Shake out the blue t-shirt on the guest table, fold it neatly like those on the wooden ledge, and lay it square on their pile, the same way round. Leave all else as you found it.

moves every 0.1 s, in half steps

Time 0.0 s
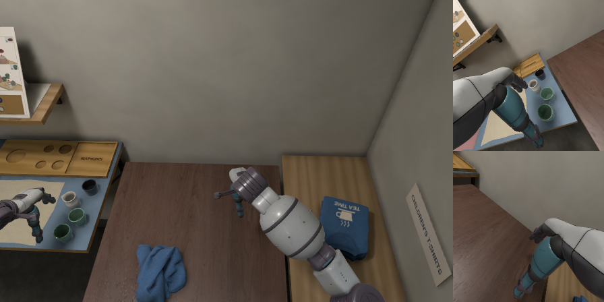C549 R503766423500600500489500599119t521486652i530630654m506630655e584755324 L344753393500600499511499401119t521513652i530370654m506370654e276753294

hold
R510496500500502500500
R526490499500504500500
R547480497500506500500
R565474496500510500500
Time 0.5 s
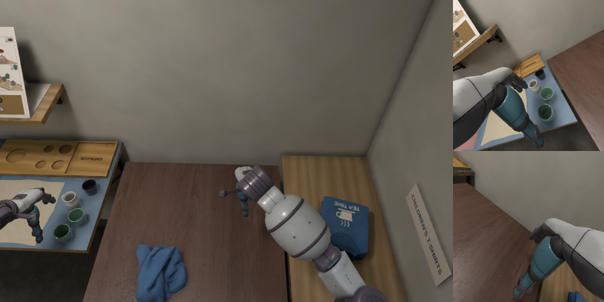C549 R510763423500600500493500600119t521486652i530630654m506630655e586753322 L343753393500600499511499401119t521513652i530370654m506370654e276753294

R575470496500512500500
R578468495500512500500
R578468495500512500500
R578468495500512500500
R578468495500512500500
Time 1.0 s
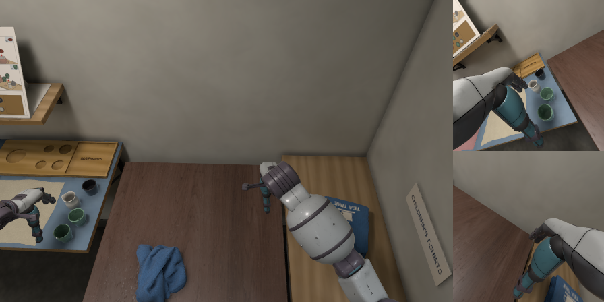C549 R530755421500600500503500600119t521486652i530630654m506630655e593746312 L343753393500600499511499401119t521513652i530370654m506370654e276753294

R578468495500512500500
R568472495500510500500
R554478498500508500500
R533486499
hold
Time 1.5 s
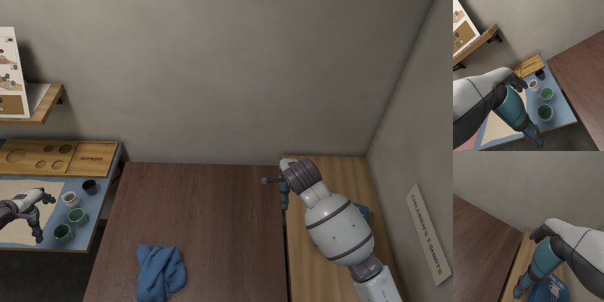C549 R543749420499600500510500599119t521486652i530630654m506630655e598740305 L344753393500600499511499401119t521513652i530370654m506370654e276753294

hold
hold
R500500500 L503500500
L516500499500506500500t500497501i500503501m500504500
L532500501500514500500t500493501i500507501m500507500
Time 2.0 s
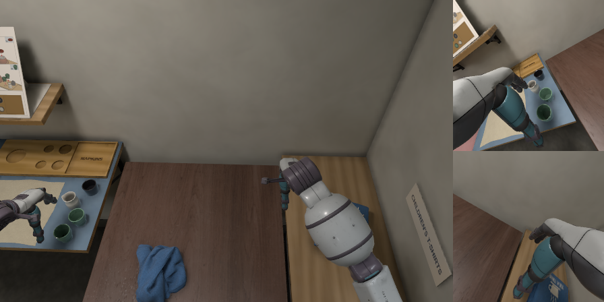C549 R543749420500600500510500599119t521486652i530630654m506630655e598740305 L345753393500600499508499400119t521512652i530372654m506372654e276753295

L553502502500524500500t500490501i500510501m500510500
L568504503500530500500t500489500i500510500m500511500
L573506502500532500500t500495500i500504500m500501500
L573508502500532500500t500491501i500504501m500503500
L573510499501534498500t500498500i500501500
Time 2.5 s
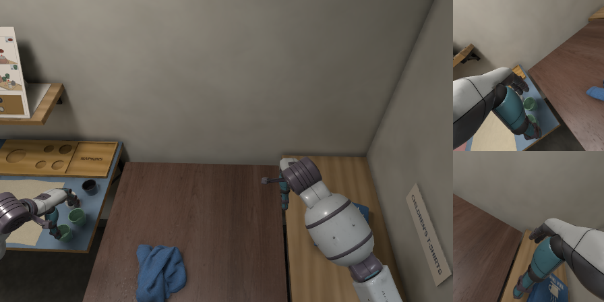C549 R543750420500600500510500599119t521486652i530630654m506630655e598740305 L363754393499600499481499402096t522498654i530383655m506381654e282757303

L573512499501534498500t500497500i500503500m500505500
L573514499501532498500i500501499m500505500
L572514501500532500500t500499500i500499500m500501500
L572516501500532500500t500487501i500506501m500504500
L570518499498532499500t499500500i500501500m500501500e528514533
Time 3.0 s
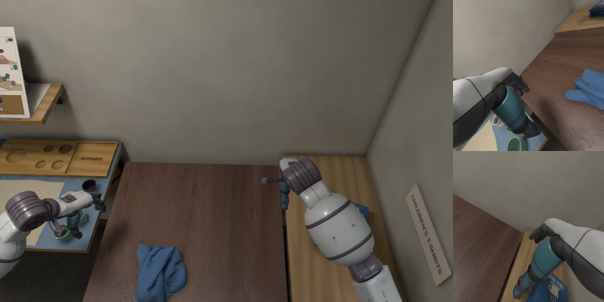C549 R543750420500600500510500599119t521486652i530630654m506630655e598740305 L382758393499600500453500412084t522492654i530387656m506387654e289762312

L568520498500532497500t500497500i500502500m500502500
L568524498501532498500t500507499i500498499m500499500
L570536497500530500500
L568548498500530500500
L568560498498530499500
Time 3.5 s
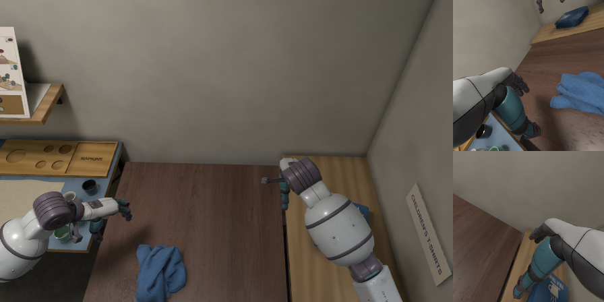C549 R543750420500600500510500599119t521486652i530630654m506630655e598740305 L399767392499600500431499428090t521497653i530387655m506386654e297767320

L567568497500530497500
L567576497501530498500
L564578495501528498500
L552566496500522500500
L537550497500516500500
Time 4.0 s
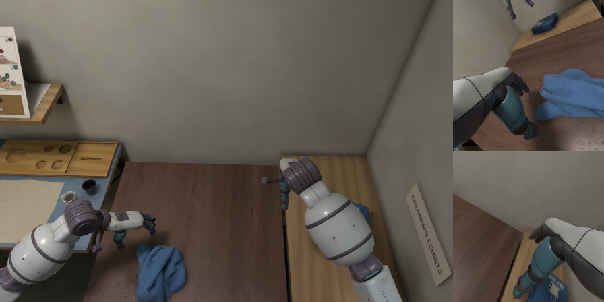C549 R543750420500600500510500599119t521486652i530630654m506630655e598740305 L415785391500600499416499446090t521497653i530386655m506386654e306778322

L520526500501510498500
hold
L500500500
hold
L498504499t500498500i500502500m500502500
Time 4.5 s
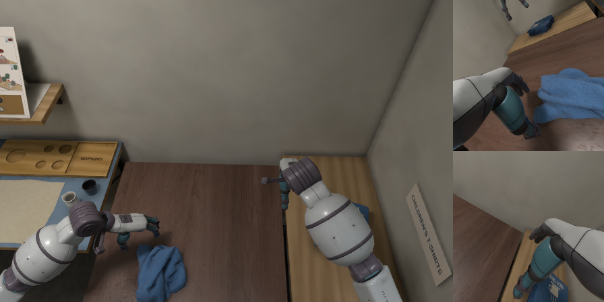C549 R543749420500600500510500599119t521486652i530630654m506630655e598740305 L416787391500600500414500449090t521497653i530387655m506386654e308780322

L498520496t500494500i500505500m500505500
L496540492i500505500
L494550488t500499500i500501500m500501500
R500500500 L496548489t500493500i500505500m500502500
L499530492t500499500i500502500
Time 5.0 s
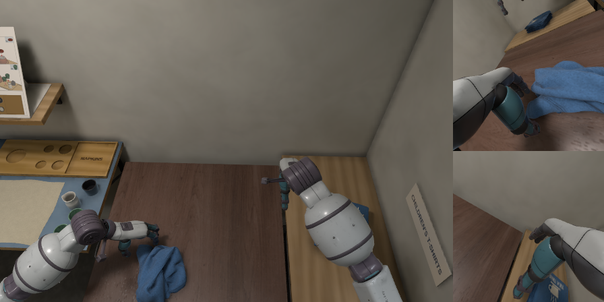C549 R543749420500600500510500599119t521486652i530630654m506630655e598740305 L415797388500600500414500449078t522490653i530393655m506391654e306784317

Lt500496500i500503500
Lt500502500i500499500m500501500
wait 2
L499502502
L499504502
L500506500
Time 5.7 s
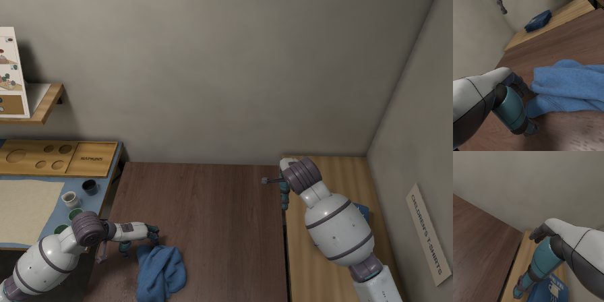C549 R543750420500600500510500599119t521486652i530630654m506630655e598740305 L415798388501600500414500449078t522491653i530393655m506392655e306785316

L500508500
L500508500
L500508500e496496499
L500510500
L500510500
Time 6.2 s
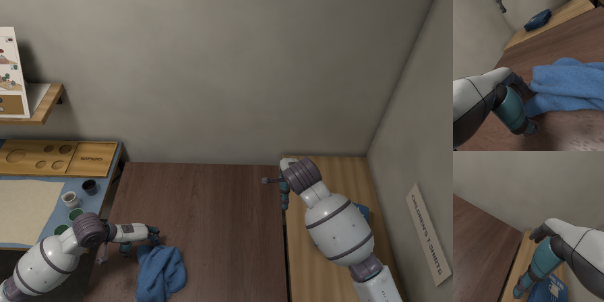C549 R543750420500600500510500599119t521486652i530630654m506630655e598740305 L415800388500600500414500449078t522491653i530393655m506392655e305785316

L500510500
L500508500
L500508500
L500508500
L500510500
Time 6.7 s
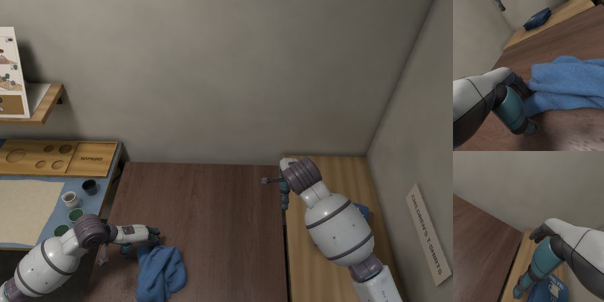C549 R543750420500600500510500599119t521486652i530630654m506630655e598740305 L415802388501600500414500449078t522491653i530393655m506392655e305786315

L500510500
L500510500
L500508500
L498508499
L500500500
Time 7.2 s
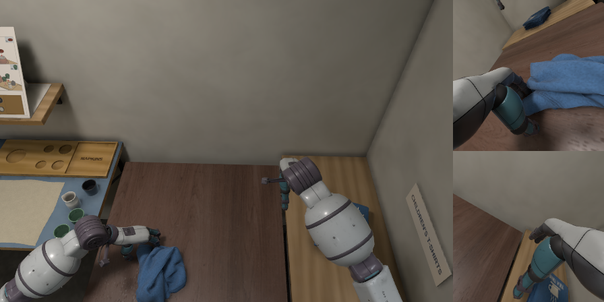C549 R543749420500600500510500599119t521486652i530630654m506630655e598740305 L415804388500600500414500449078t521491653i530393655m506392654e305787314

hold
hold
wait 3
Lt500498500i500502500m500501500
Lt500495500i500505500m500505500
Li500505500
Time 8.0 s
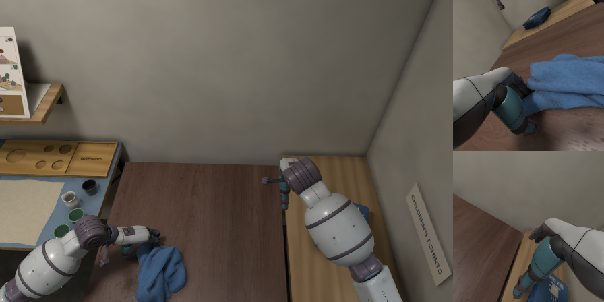C549 R543750420500600500510500599119t521486652i530630654m506630655e598740305 L415804388500600500414500449073t522489653i530396655m506395655e305787314

Lt500495500i500505500m500505500
Lt500495500i500505500m500505500
Li500505500m500505500
Lt500496500i500505500m500505500
Lt500496500i500505500m500505500
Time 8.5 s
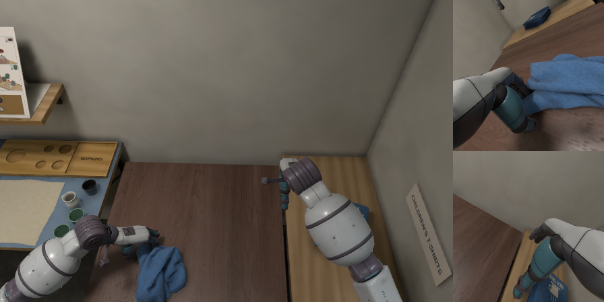C549 R543750420500600500510500599119t521486652i530630654m506630655e598740305 L415804388500600500414500449061t522484653i530403655m506402655e305786314

Lt500496500i500505500m500505500
Lt500496500i500505500m500505500
Lt500496500i500505500m500505500
Lt500496500i500505500m500505500
Lt500495500i500505500m500505500
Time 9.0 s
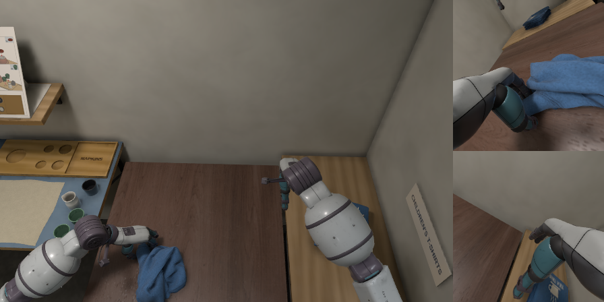C549 R543750420500600500510500599119t521486652i530630654m506630655e598740305 L415804388500600500414500449048t522479653i529411655m506410655e305786314

Lt500495500i500505500m500505500
Lt500495500i500505500m500505500
L500502500t500495500i500505500m500505500
Lt500495500i500505500m500505500
L500504500t500495500i500505500m500505500
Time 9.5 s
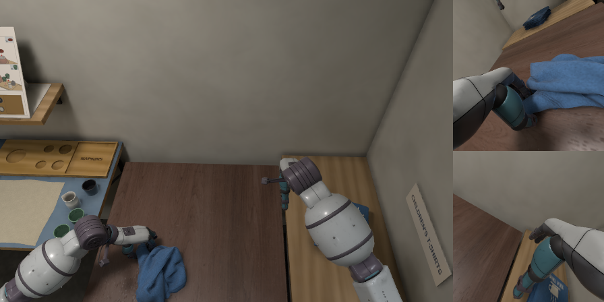C549 R543749420500600500510500599119t521486652i530630654m506630655e598740305 L415804388500600500414500449035t522474654i529419655m506418655e305786314

Lt500494500i500505500m500505500
Lt500494500i500505500m500505500
L500504500500500500500t500493500i500505500m500505500
Lt500492500i500505500m500505500
Lt500492500i500506500m500505500
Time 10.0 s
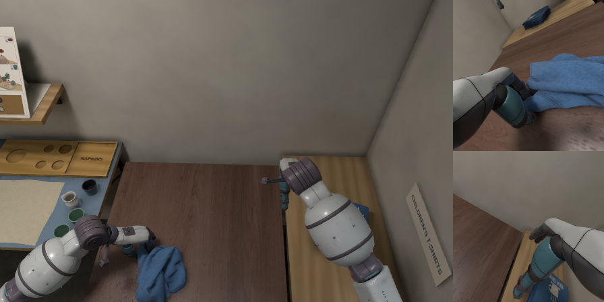C549 R543749420500600500510500599119t521486652i530630654m506630655e598740305 L415804388500600499414499449022t521468654i529426655m506426655e305786315

Lt500492499i500506500m500505500
Lt500491499i500506500m500505500
Lt500492499i500506500m500505500
Lt500493500i500507500m500505500
Lt500494500i500507499m500506500
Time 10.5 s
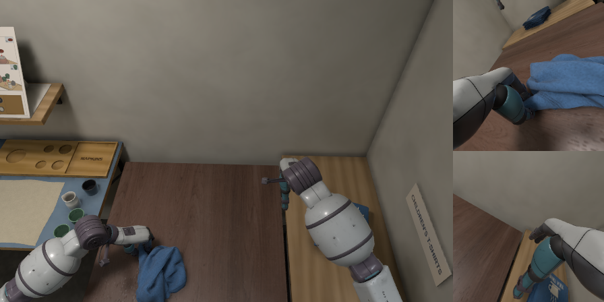C549 R544750420500600500510500599119t521486652i530630654m506630655e598740305 L416804388500600500414500449005t521459654i529434656m506433655e305786315

Lt500495500i500507499m500506500
Lt500493500m500506500
Lt500492500
Lt500491498i500507498m500503499
Lt502478492i499515494m500507496
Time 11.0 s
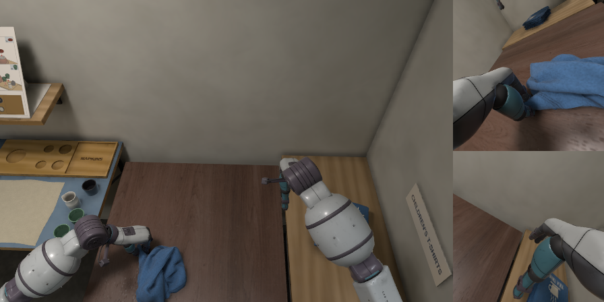C549 R543749420500600500510500599119t521486652i530630654m506630655e598740305 L415804388500600500414500449000t521457655i530436655m506438655e305786315

Lt504466486i499523490m501511494
Lt504462484i498526488m501512493
hold
hold
Lm501510494
hold
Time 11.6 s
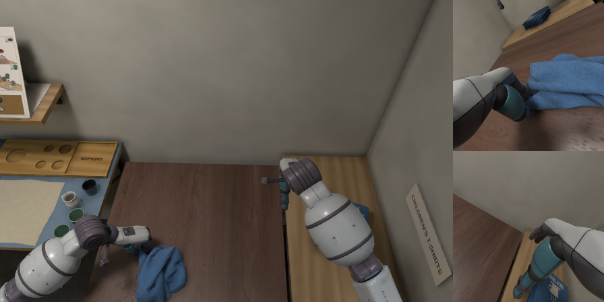C549 R543749420500600500510500599119t521486652i530630654m506630655e598740305 L415804388500600500414500449000t522455654i531436655m505441654e305786315

L502504501
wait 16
L500506500
hold
L500504500
hold
hold
hold
hold
hold
L500488500501500498500
L500472500502500497500
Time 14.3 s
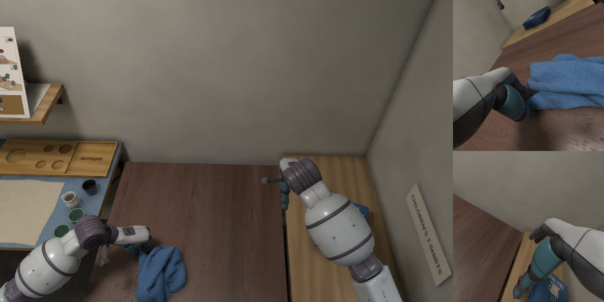C549 R543750420500600500510500599119t521486652i530630654m506630655e598740305 L415803388500600500414500449000t522455654i531436655m504442653e305786315

L500448500504500495500
L501434498505500494500
L501424498505500494500
L501424498505500494500
L501426498503500492500
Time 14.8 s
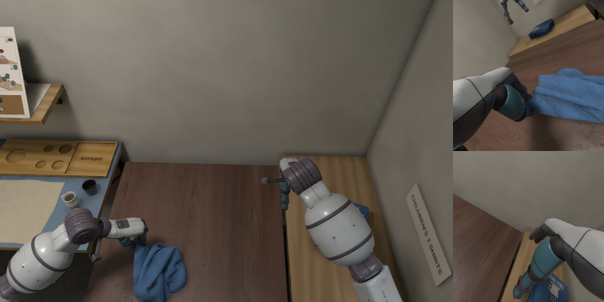C549 R543749420500600500510500599119t521486652i530630654m506630655e598740305 L416787388505600504414507449000t522455654i531436655m504442653e304782318

L503426500504498491500
L503426500507496490500
L503426502508496489500
L505426504508496489500
L506426505507496488500
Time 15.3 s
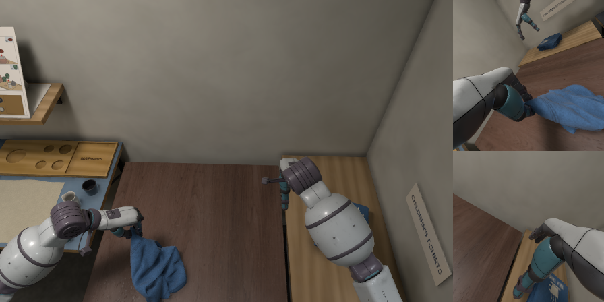C549 R543750420500600500510500599119t521486652i530630654m506630655e598740305 L417767389514598510417517447000t522455654i531436655m504442653e304777321

L505426506508496486500
L507428508509496487500
L508428509509494487500
L510430510508494489500
L508440509507496490500
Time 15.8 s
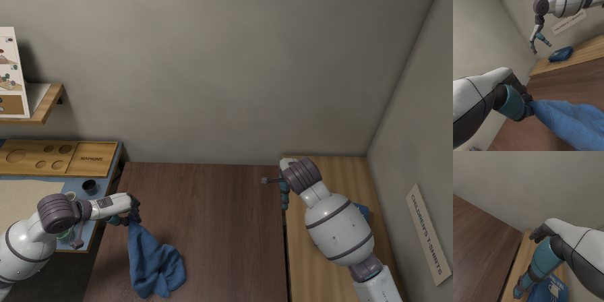C549 R543750420500600500510500599119t521486652i530630654m506630655e598740305 L419748391524595518422530445000t522455654i531436655m504442653e305773325

L505458506506498492500
L502478504
hold
hold
hold
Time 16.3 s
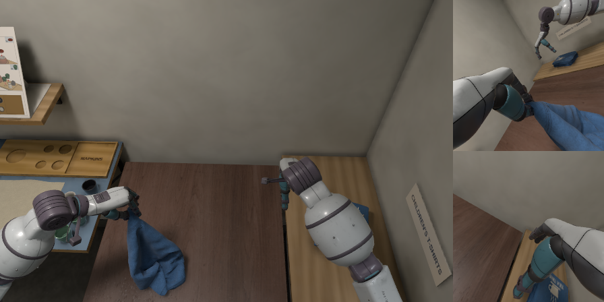C549 R543750420500600500510500599119t521486652i530630654m506630655e598740305 L420743392528594521424534445000t522455654i531436655m504442653e306772327

hold
hold
hold
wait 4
L502482501502500497500
L503462502504498495500
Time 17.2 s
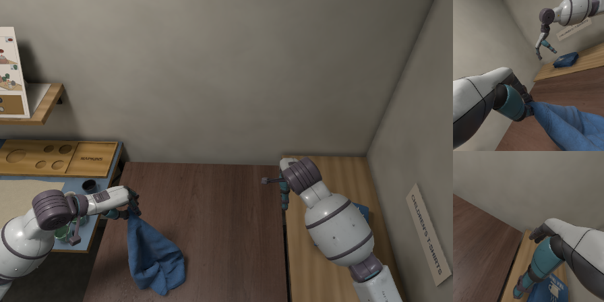C549 R543750420500600500510500599119t521486652i530630654m506630655e598740305 L421740392529593522425536445000t522455654i531436655m504442653e306772327

L505436506506498492500
L507422508508498489500
L508414509509498487500
L507414510512498487500
L507412510512498487500
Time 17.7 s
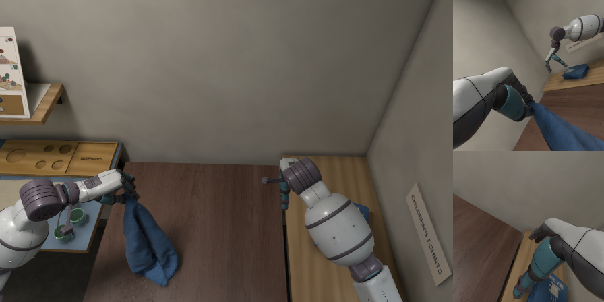C549 R543750420500600500510500599119t521486652i530630654m506630655e598740305 L423720395537588529430548447000t522454654i531436655m504442653e310765333

L508412509511496486500
L508412509509496487500
L507414510511498488500
L506412509512498487500
L507414508511498486500
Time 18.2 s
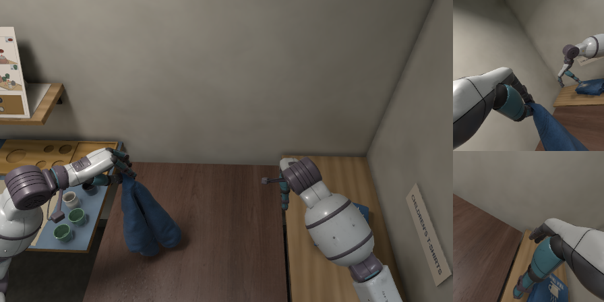C549 R543750420500600500510500599119t521486652i530630654m506630655e598740305 L425697398546580538437560450000t521454654i531436656m504442653e314757340

L508414509509498487500
L508412509511498488500
L507414510512496487500i497526488
L507414510511496486500
L508414509511498486500
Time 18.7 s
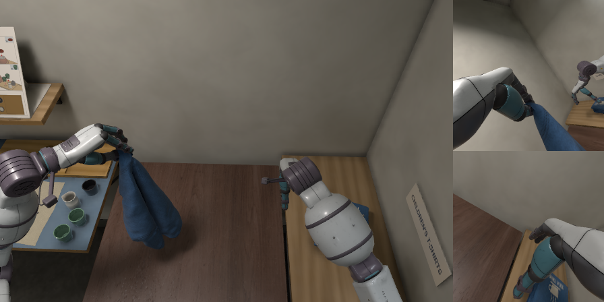C549 R543750420500600500510500599119t521486652i530630654m506630655e598740305 L428674401554571545446570454000t521454654i531435656m504442653e320748347

L507416510511498488500
L507432508510498490500
L504450505506498492500
L503474502504498495500
hold
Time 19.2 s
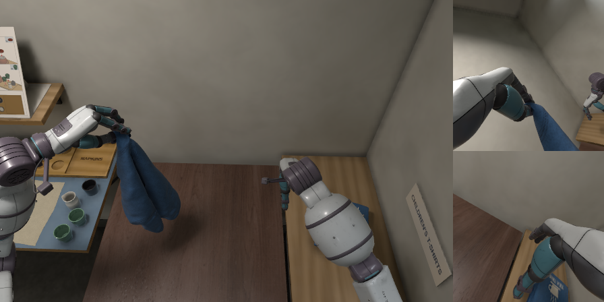C549 R543750420500600500510500599119t521486652i530630654m506630655e598740305 L429660403558565550451576458000t521454654i531435656m504442653e325741351

hold
L500500500501500498500
L498500499
hold
L500500500
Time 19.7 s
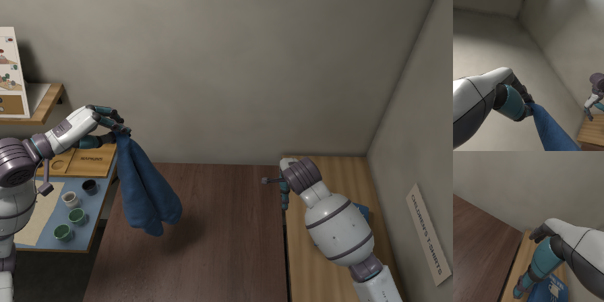C549 R543750420500600500510500599119t521486652i530630654m506630655e598740305 L429660402558564550452577458000t521454654i531435656m504442653e325742351

hold
hold
hold
hold
hold
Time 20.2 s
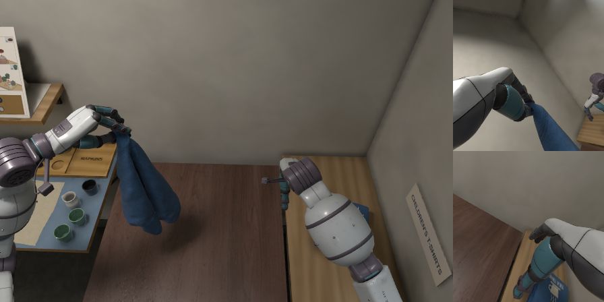C549 R543750420500600500510500599119t521486652i530630654m506630655e598740305 L429660403558564550452577458000t521454654i531435656m504442653e325742351

hold
hold
hold
hold
hold
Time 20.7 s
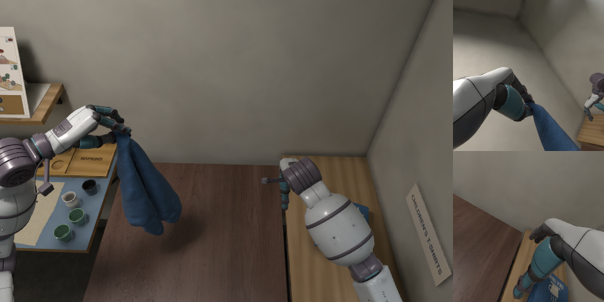C549 R543750420500600500510500599119t521486652i530630654m506630655e598740305 L429660403558564550452577458000t521454654i531435656m504442653e325742351

hold
hold
hold
hold
hold
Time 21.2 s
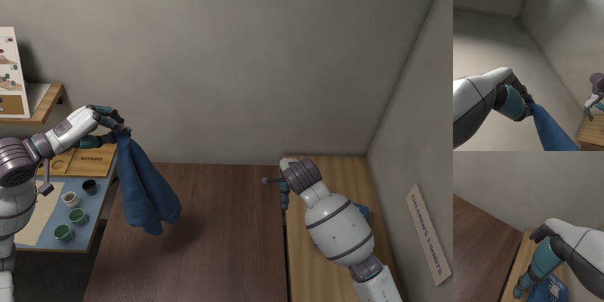C549 R543750420500600500510500599119t521486652i530630654m506630655e598740305 L429660403558564550452577458000t521454654i531435656m504442653e325742351

hold
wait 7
R500502500 L500502500
Re500494497 Le492496494
Re502488494 Le492494491
Re502482491 Le494494488
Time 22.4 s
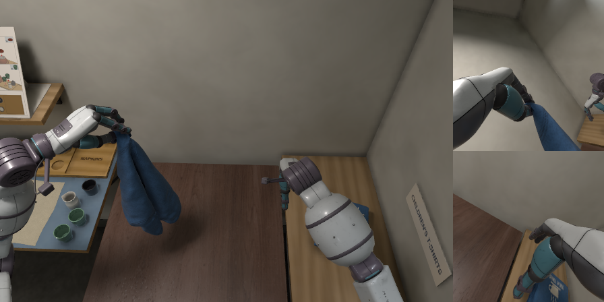C549 R543750420500600500510500599119t521486652i530630654m506630655e598739304 L429660403558564550452577458000t521454654i531435656m504442653e324741350

R500502500e502480491 L500502500e497498488
Re503476490 L499502502e495496486
Re504472488 Le495496484
Re502468487 Le496492482
Re502466487 Le494490481
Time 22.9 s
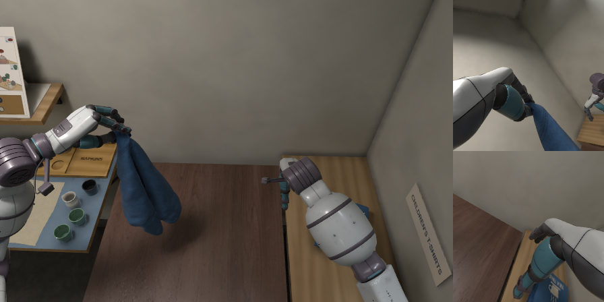C549 R543750420500600500510500599119t521486652i530630654m506630655e598732302 L429661403558564550452577458000t521454654i531435656m504442653e322740346

Re502466487 Le493492480
Re502466487 Le493492480
Re502466487 Le494490481
Re501468488 Le494490481
Re500468490 Le495490479
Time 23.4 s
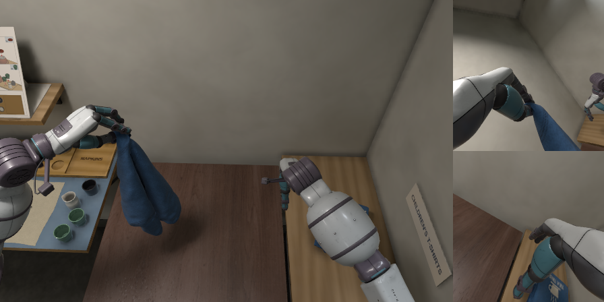C549 R543750420500600500510500599119t521486652i530630654m506630655e599724299 L429661403558564550452577458000t521454654i531435656m504442653e321738341

Re500466490 Le494488478
Re502464491 Le494488478
Re502466491 Le495488479
R500500500e500468493 Le495488479
Re500470493 Le495486479
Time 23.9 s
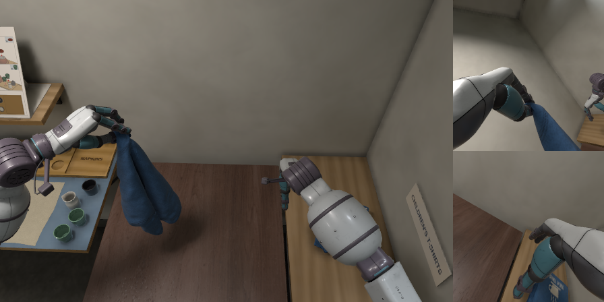C549 R544750420500600500510500599119t521486652i530630654m506630655e599715296 L429661403558564550452577458000t521454654i531435656m504442653e319735336

R500498500e499472494 L500498500e495486479
Re499476494 Le497488483
R500498500e500482497 Le498490489
Re500490497 L500500500e500494493
hold
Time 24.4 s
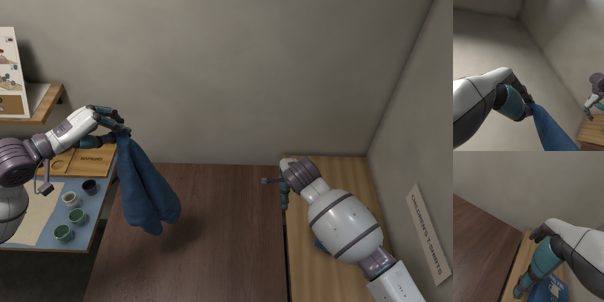C549 R543750420500600500510500599119t521486652i530630654m506630655e599710295 L429661403558564550452577458000t521454654i531435656m504442653e318733332

hold
hold
hold
hold
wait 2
L499506477499496502500
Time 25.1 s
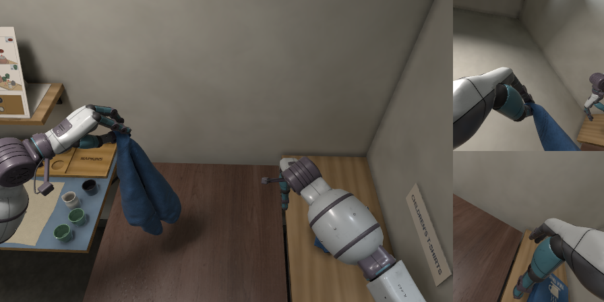C549 R543750420500600500510500599119t521486652i530630654m506630655e599710295 L429661402558564550452577458000t521454654i531435656m504442653e318733332

L498514452498494503500
L496526425498490503500m503508495
L495534412496488505500
L496542415494486505500
L498546429494486505500
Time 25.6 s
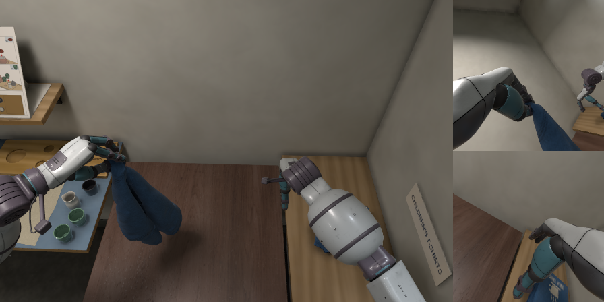C549 R543749420500600500510500599119t521486652i530630654m506630655e599710295 L427669383550567554454574451000t521454654i531436656m506440654e313736325

L500550450494486505500
L501554468494486505500
L503558490492488507500
L505562506490490507500
L507570520490490507500
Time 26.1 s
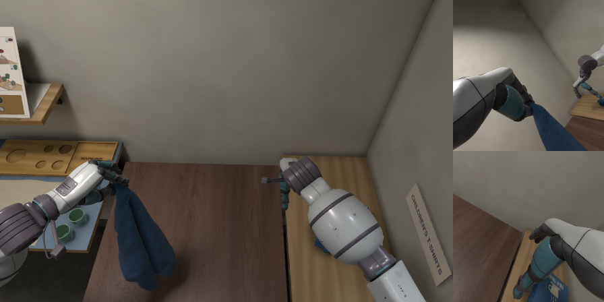C549 R543750420500600500510500599119t521486652i530630654m506630655e599710295 L427684379541573554456568441000t521454654i531436656m506440654e312742321

L509574532490488507500
L510580537490488507500
L512578541491488506500
L510580544491490506500
L510578547491490506500
